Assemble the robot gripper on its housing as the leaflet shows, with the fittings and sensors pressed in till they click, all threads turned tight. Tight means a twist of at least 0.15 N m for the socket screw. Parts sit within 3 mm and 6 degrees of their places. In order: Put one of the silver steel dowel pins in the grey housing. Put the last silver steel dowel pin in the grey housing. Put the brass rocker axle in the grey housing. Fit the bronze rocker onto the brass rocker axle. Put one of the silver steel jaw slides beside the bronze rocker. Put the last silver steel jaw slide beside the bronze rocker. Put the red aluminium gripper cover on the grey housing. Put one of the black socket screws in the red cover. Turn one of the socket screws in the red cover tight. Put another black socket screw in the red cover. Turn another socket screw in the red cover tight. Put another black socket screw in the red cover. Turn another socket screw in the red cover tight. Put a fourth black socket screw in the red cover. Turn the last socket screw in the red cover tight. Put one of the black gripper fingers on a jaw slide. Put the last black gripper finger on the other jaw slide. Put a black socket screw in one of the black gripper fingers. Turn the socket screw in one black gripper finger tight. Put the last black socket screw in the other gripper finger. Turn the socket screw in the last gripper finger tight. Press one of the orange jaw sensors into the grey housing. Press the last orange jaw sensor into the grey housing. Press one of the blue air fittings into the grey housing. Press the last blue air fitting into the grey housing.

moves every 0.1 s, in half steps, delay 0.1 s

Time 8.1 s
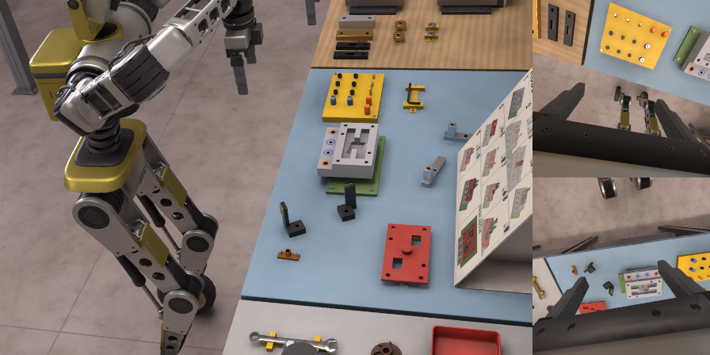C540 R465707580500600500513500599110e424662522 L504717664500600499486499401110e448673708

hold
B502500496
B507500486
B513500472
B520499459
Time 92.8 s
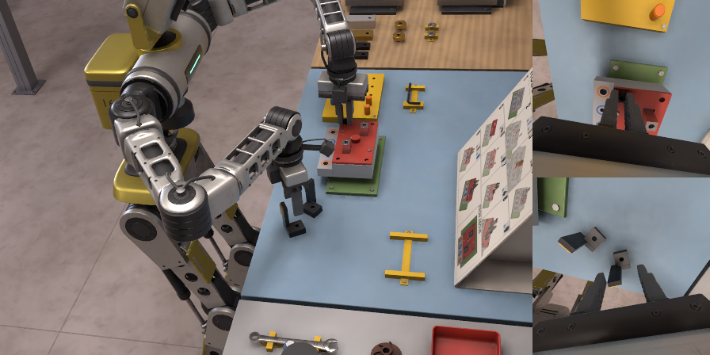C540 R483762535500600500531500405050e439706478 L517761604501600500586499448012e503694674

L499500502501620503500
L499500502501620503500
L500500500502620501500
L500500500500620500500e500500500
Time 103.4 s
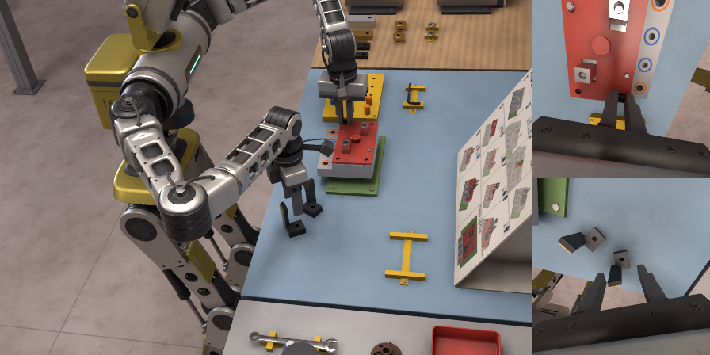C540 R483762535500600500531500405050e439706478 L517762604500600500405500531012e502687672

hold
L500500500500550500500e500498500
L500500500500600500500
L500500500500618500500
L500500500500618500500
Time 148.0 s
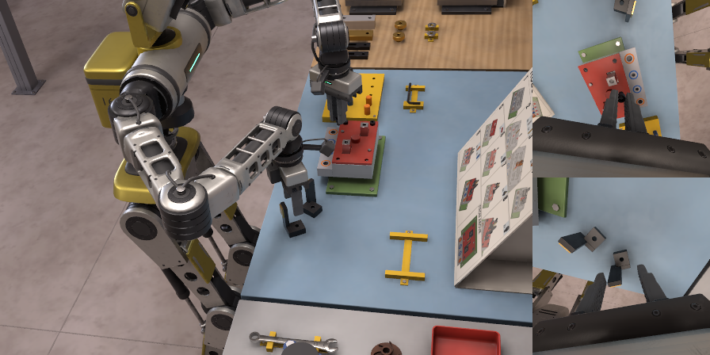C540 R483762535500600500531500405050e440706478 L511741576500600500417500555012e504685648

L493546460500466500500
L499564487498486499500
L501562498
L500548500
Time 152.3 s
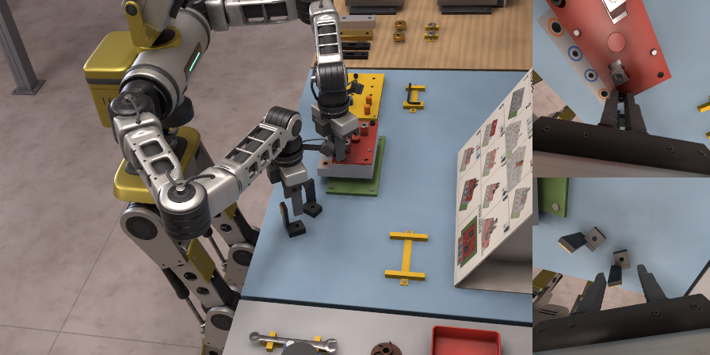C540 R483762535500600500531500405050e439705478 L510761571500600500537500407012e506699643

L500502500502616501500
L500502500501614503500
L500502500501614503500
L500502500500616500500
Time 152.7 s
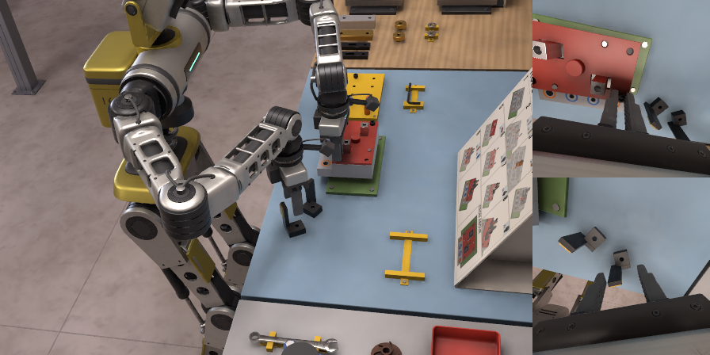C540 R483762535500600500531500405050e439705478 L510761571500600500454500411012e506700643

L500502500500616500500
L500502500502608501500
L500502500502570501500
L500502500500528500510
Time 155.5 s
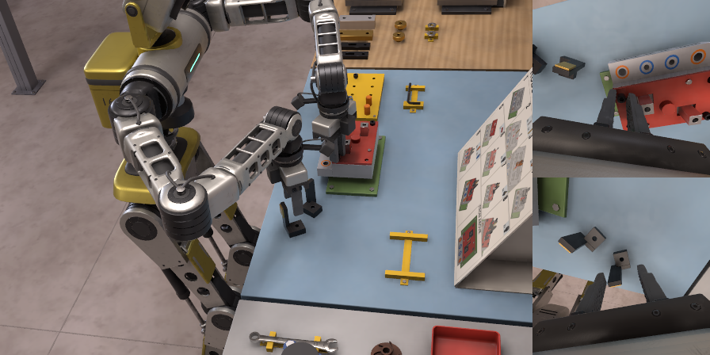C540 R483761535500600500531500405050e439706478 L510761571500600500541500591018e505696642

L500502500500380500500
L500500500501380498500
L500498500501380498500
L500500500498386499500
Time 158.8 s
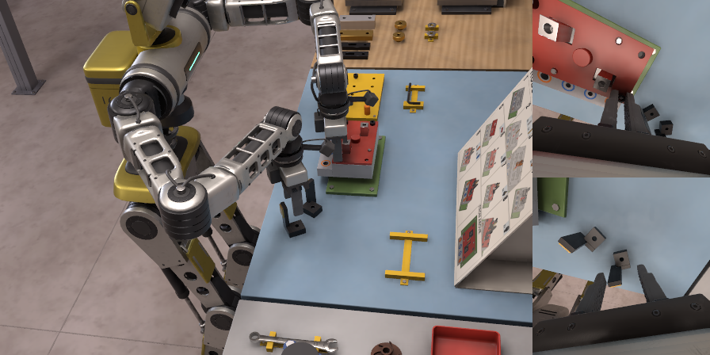C540 R483762535500600500531500405050e439705478 L510761571500600500475500403012e506700643

L500500500502620501500
L500500500502616501500
L500500500502594501500
L500500500500566500510
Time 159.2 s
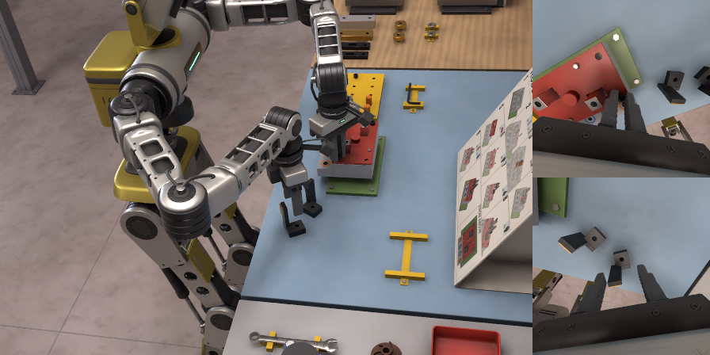C540 R483762535500600500531500405050e439705478 L510761571500600500410500455012e506701643

L500500500500534500506
hold
hold
L500500500500492500500
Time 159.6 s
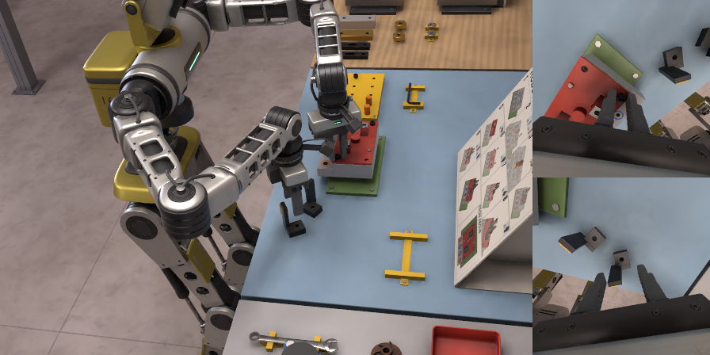C540 R483762535500600500531500405050e439705478 L510761571500600500403500476018e506701643

L500500500500450500500
L500500500500406500500
L500500500500384500500
L500500500500380500500e499490502
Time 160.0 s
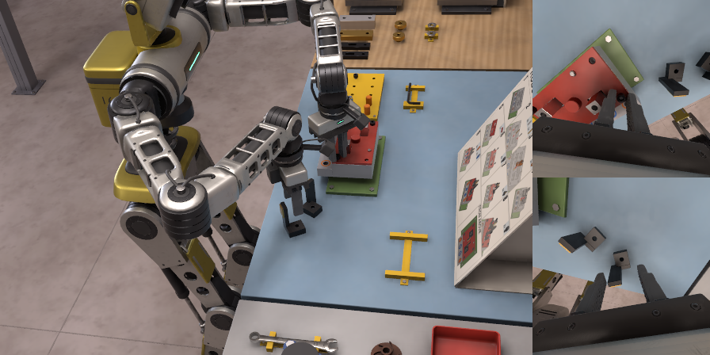C540 R483762535500600500531500405050e439705478 L510761571500600500424500435018e506701643

L500500500499380497500
L500500500499380497500
L500500500500380500500
L500500500500380500500
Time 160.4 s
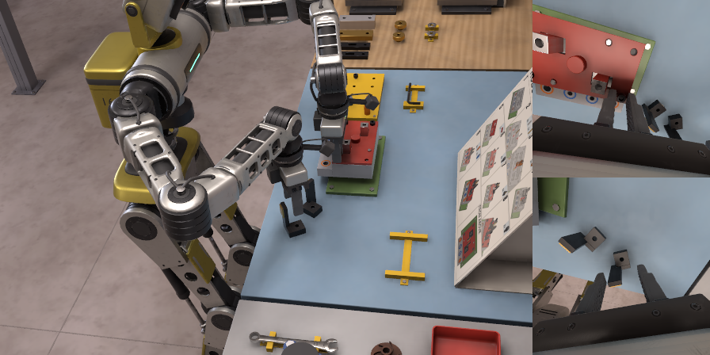C540 R483761535500600500531500405050e439706478 L510761571501600500503500400018e506699643

L500500500498380499500
L500500500498380499500
L500500500500380500500
L500500500500380500500
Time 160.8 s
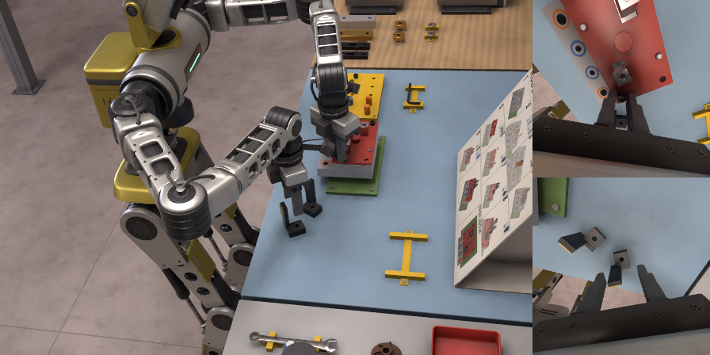C540 R483762535500600500531500405050e439706478 L510761571500600500580500440018e505699643

L500500500501380498500
L500500500499380497500
L500500500498380499500
L500500500500380500500
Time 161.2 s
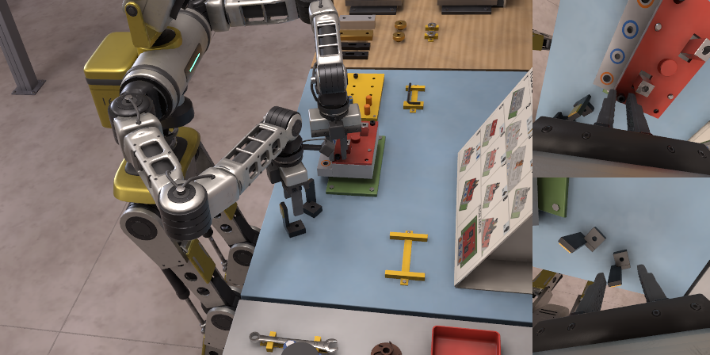C540 R483762535500600500531500405050e439706478 L510761571501600500597499525018e505698643

L500500500500380500500
L500500500500380500500e499486497
L500500500499380497500
L500500500499380497500
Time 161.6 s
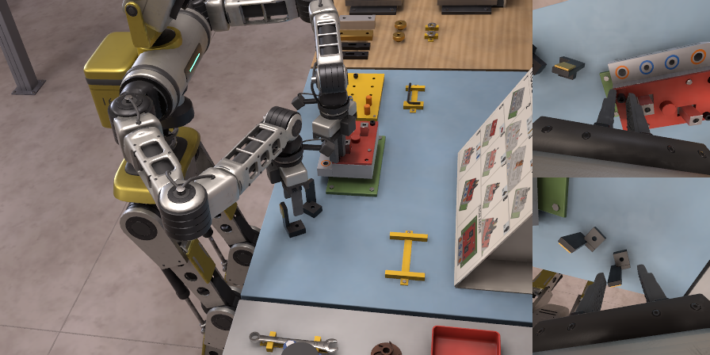C540 R483761535500600500531500405050e439705478 L510761571500600500541500591018e505696642

L500500500500380500500
L500500500500380500500
L500500500500380500500
L500500500498384499500
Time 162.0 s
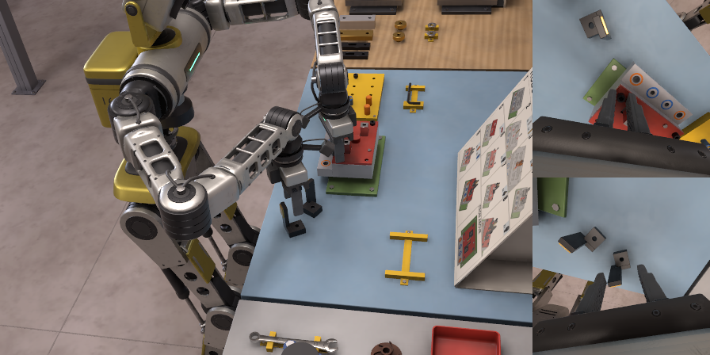C540 R483762535500600500531500405050e439706478 L510761571500600500455500589018e505695642

L500500500500406500500
L500500500500436500483
L500500500500466500500
hold
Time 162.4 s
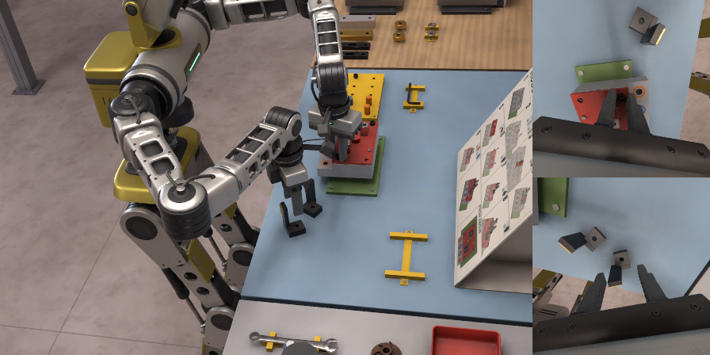C540 R483762535500600500531500405050e439705478 L510761571500600500412500547012e505694642

hold
hold
hold
L500500500500550500500
L500500500500600500500
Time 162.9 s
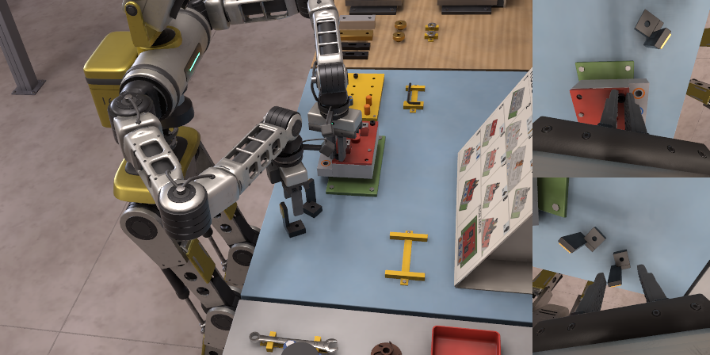C540 R483762535500600500531500405050e439705478 L510761571500600500413500549012e505695642

L500500500502618501500
L500500500502618501500
L500500500500620500500
L500500500500620500500
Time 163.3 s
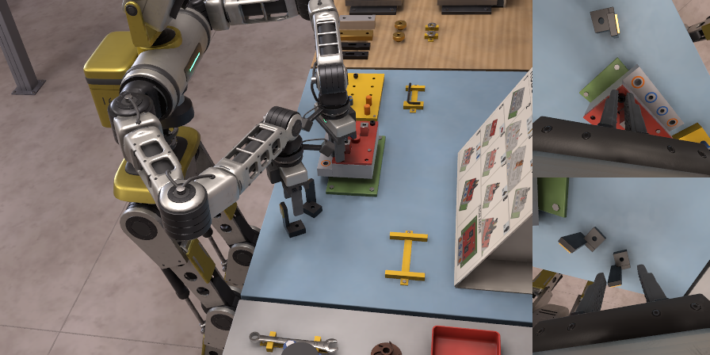C540 R483762535500600500531500405050e439705478 L510761571500600500482500598012e505696642

L500500500502620501500
L500500500502620501500
L500500500499620502500
L500500500499620502500
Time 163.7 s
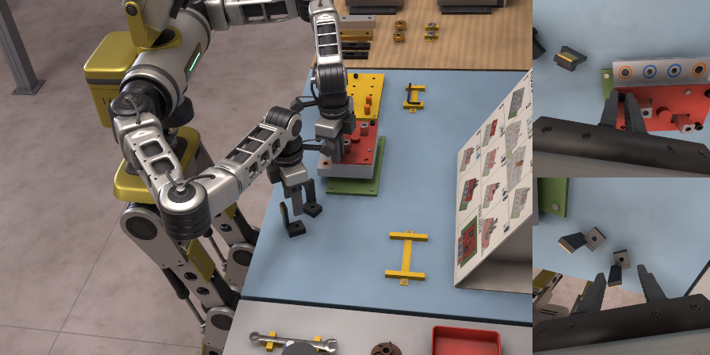C540 R483762535500600500531500405050e439705478 L510761571500600500565500576012e505698643

L500500500502620501500
L500500500502620501500
L500500500500620500500
L500500500499620502500
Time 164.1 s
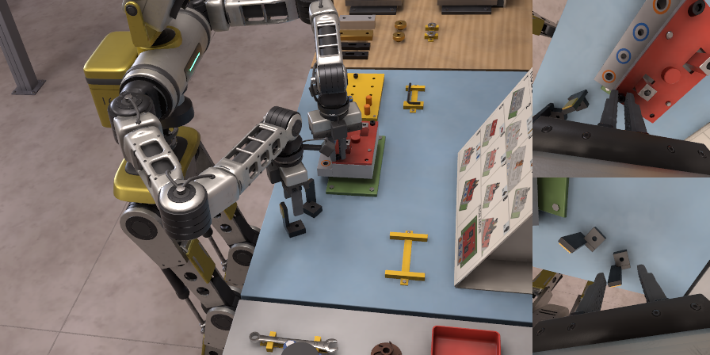C540 R483762535500600500531500405050e439705478 L510761571500600500600500497012e506699643

L500500500501620503500
L500500500502620501500
L500500500500620500500
L500500500499620502500
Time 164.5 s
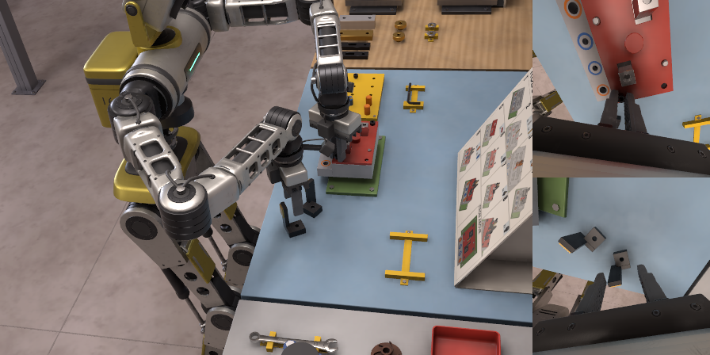C540 R483762535500600500531500405050e439705478 L510761571500600500560500420012e506700643

L500500500502620501500
L500500500502620501500
L500500500502620501500
L500500500502620501500
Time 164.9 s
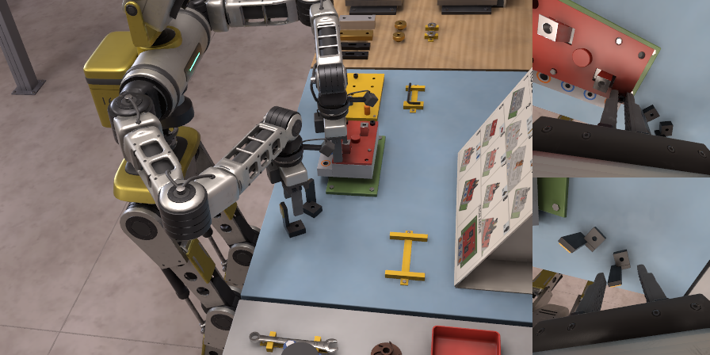C540 R483762535500600500531500405050e439705478 L510761571500600500475500403012e506701643

L500500500502620501500
L500500500502616501500
L500500500500594500500
L500500500500566500510
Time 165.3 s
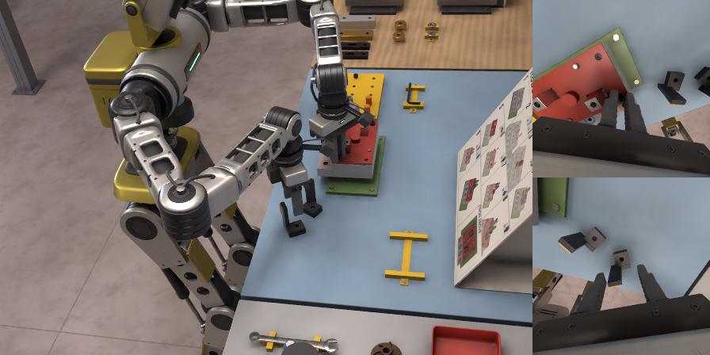C540 R483762535500600500531500405050e439705478 L510761571500600500411500455012e506701643

L500500500502534501506
L500500500502504501500
L500500500500452500500e499490502
L500500500498404499500
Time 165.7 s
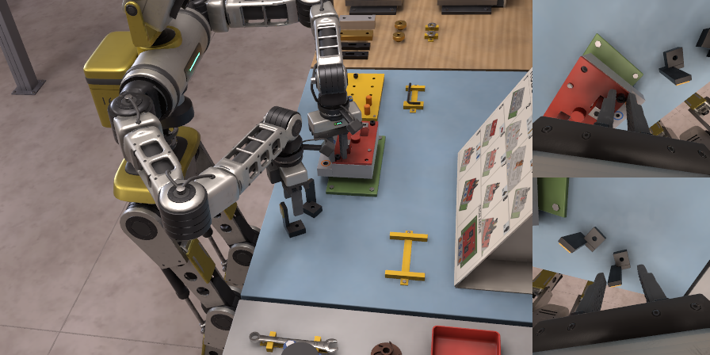C540 R483762535500600500531500405050e439706478 L510761571500600500405500470018e506701643

L500498500498384499500
L500500500500380500500
L500500500500380500500
L500500500500380500500
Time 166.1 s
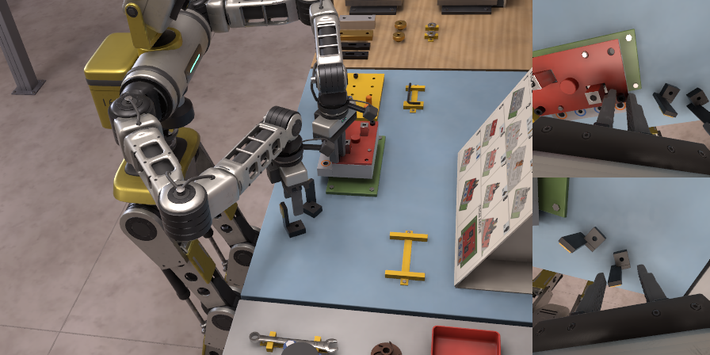C540 R483761535500600500531500405050e439706478 L510761571500600500460500408018e505700643

L500500500499380497500
L500500500499380497500
L500500500500380500500
L500500500500380500500
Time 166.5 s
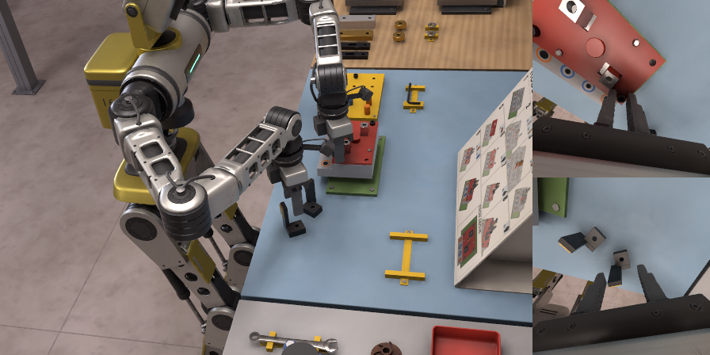C540 R483762535500600500531500405050e439706478 L510761571501600500546500411018e505699642

L500500500498380499500
L500500500498380499500
L499500502500380500500
L500500500500380500500
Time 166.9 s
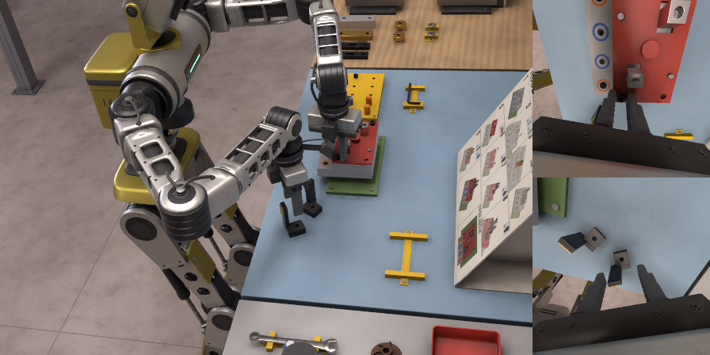C540 R483762535500600500531500405050e439706478 L510761571500600500598500480018e505699643

L500500500501380498500
L500500500501380498500
L500500500498380499500
L500500500498380499500e500490500
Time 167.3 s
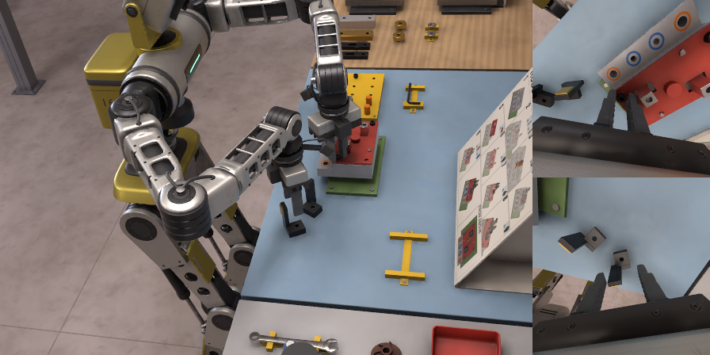C540 R483762535500600500531500405050e439706478 L510761571500600500577500564018e505698642

L500500500500380500500
L500500500501380498500
L500502500501380498500
L500500500498380499500
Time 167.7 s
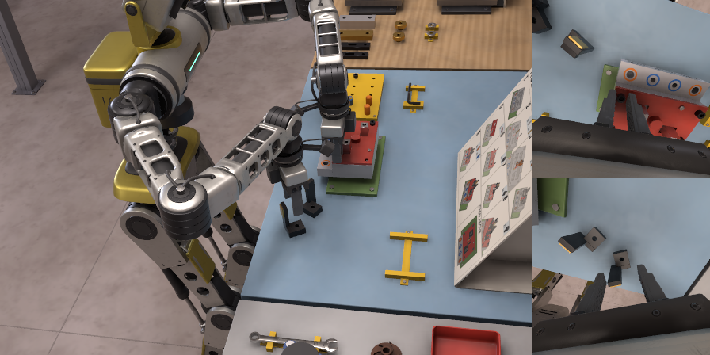C540 R483762535500600500531500405050e439706478 L510761571500600500498500600018e505696642

L500498500498380499500
L500498500500384500500
L500500500500408500500
L500502500500434500482
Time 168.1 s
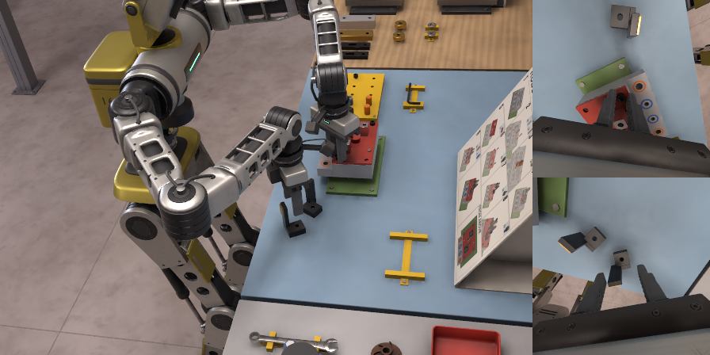C540 R483762535500600500531500405050e439706478 L510761571500600500423500564018e505696642

L500500500500464500500
hold
hold
hold
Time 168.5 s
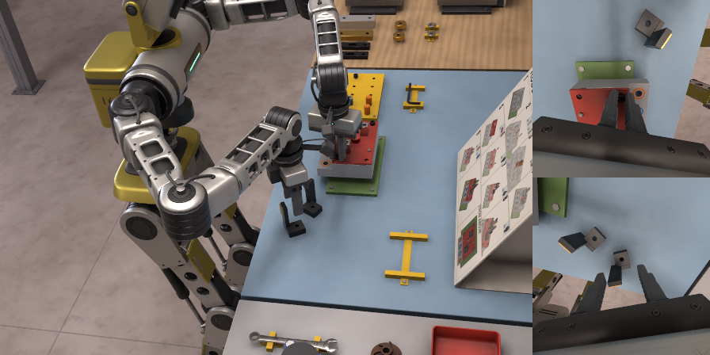C540 R483762535500600500531500405050e439706478 L510761571500600500411500545012e505695642

hold
L500500500500550500500
L500500500500600500500
L500500500500618500500
L500500500502620501500
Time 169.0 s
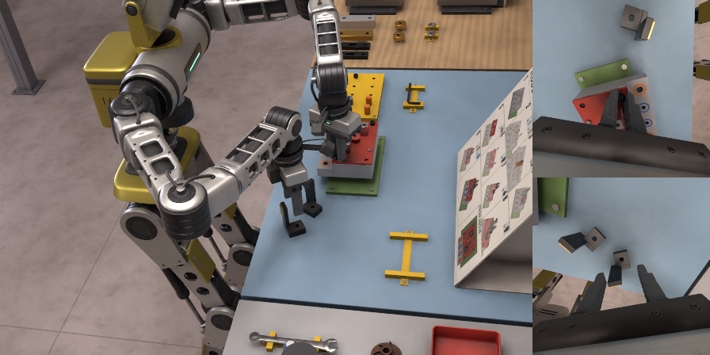C540 R483762535500600500531500405050e439706478 L510761571500600500441500581012e505696642

L500500500502620501500
L500500500502620501500
L500500500500620500500
L500500500499620502500
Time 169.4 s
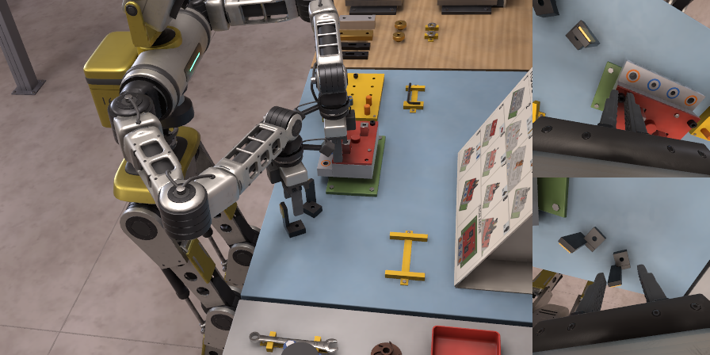C540 R483762535500600500531500405050e439706478 L510761571500600500526500597012e505698642

L500500500501620503500
L500500500502620501500e499496502
L500500500500620500500
L499500502500620500500
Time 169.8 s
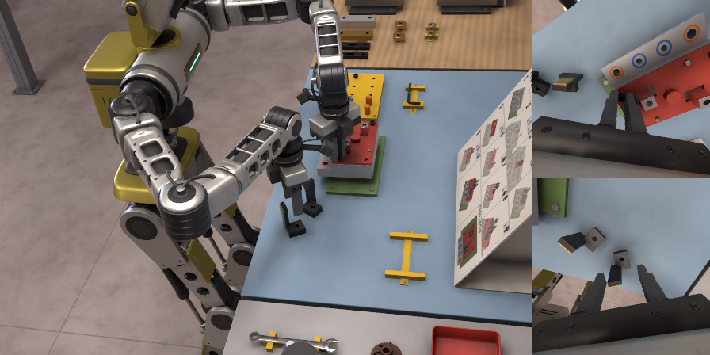C540 R483762535500600500531500405050e439706478 L510761571500600500592500540012e505698642

L499500502500620500500
L499500502502620501500
L500500500502620501500
L500500500502620501500
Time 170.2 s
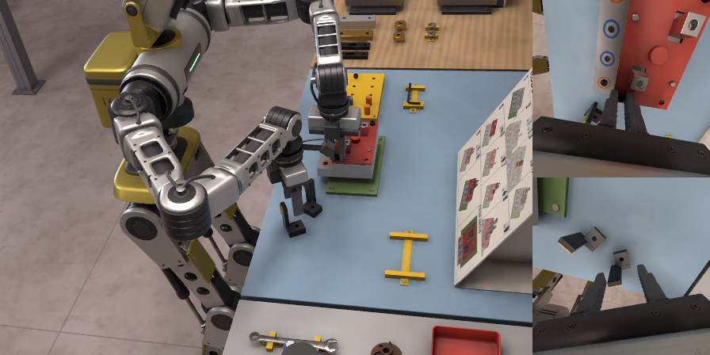C540 R483762535500600500531500405050e439706478 L510761571500600500589500454012e506699643

L500500500502620501500
L500500500502620501500
L500500500501620503500
L500500500501620503500
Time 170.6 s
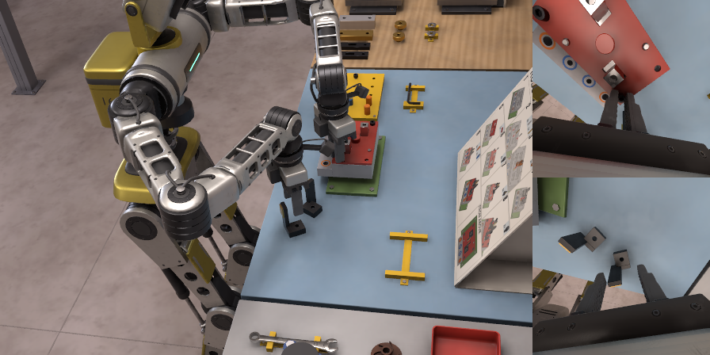C540 R483762535500600500531500405050e439706478 L510761571501600500520500402012e506700643

L500500500499620502500
L500500500500620500500
L500500500502620501500
L500500500502616501500
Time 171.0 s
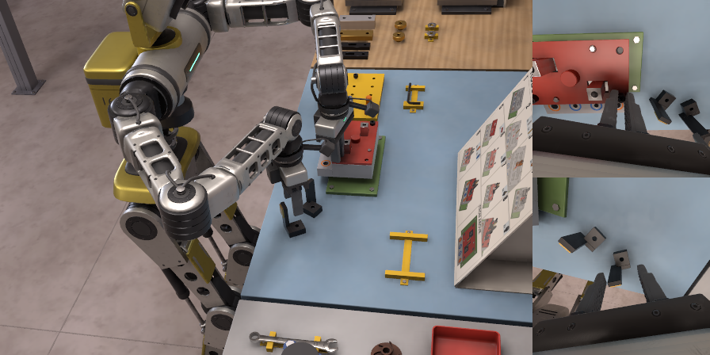C540 R483762535500600500531500405050e439706478 L510761571500600500436500423012e506701643

L500500500500594500500
L500500500500566500510
L500500500500534500506
L500500500500502500500
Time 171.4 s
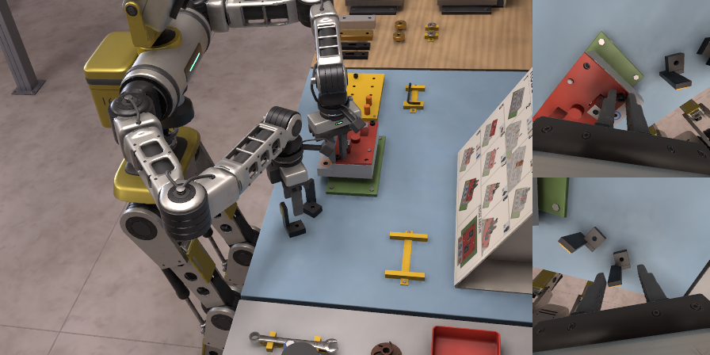C540 R483762535500600500531500405050e439706478 L510761571500600500403500474022e506701643

L500500500500452500500
L500500500500406500500e500492496
L500500500500384500500
L500500500499380497500
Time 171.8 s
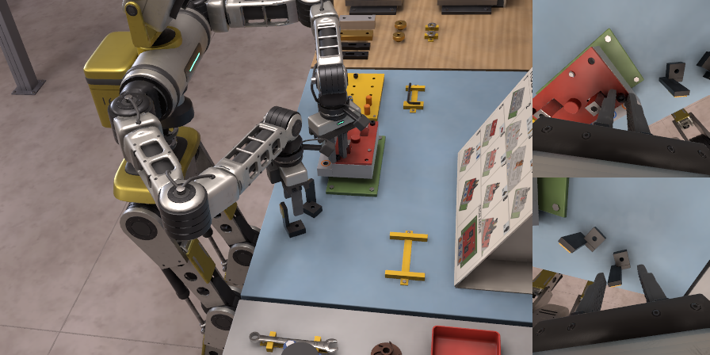C540 R483761535500600500531500405050e439705478 L510761571500600500424500435018e506700643

L500502500500380500500
L500500500500380500500
L500500500500380500500
L500500500499380497500
